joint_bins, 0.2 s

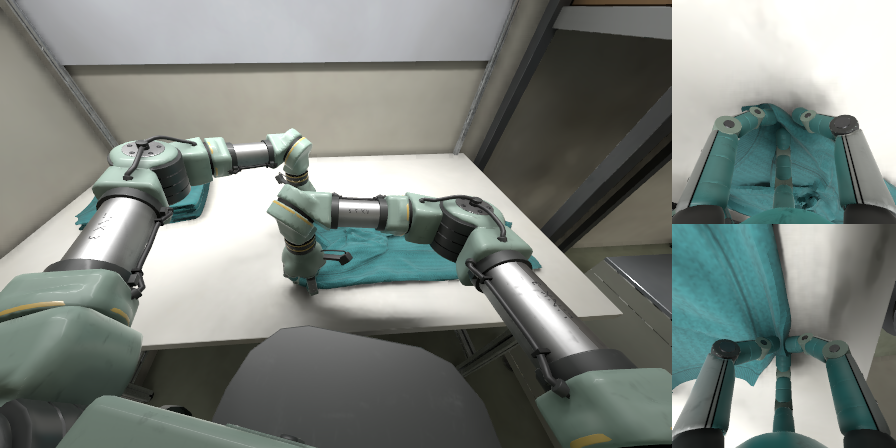R joints 82 -7 -88 94 -136 114 88, 379 138 14, 1 0 -100, -90 43 -1, 4, tips 0 -13 143, 9 4 141, -7 4 141. L joints 93 31 -103 75 -113 95 12, 592 215 15, 0 0 -100, 100 -4 0, 18, tips 0 19 147, 14 -8 145, -13 -8 144. Torso joints 262. Base. Camera 106 17 501, 70 13 -70, 19 -98 0

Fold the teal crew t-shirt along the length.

128 128 128 128 128 128 128 0 128 125 130 131 130 131 125 130 131 128 128 128 128 128 128 128 0 128 123 125 121 132 124 135 132 124 128 128 128 128
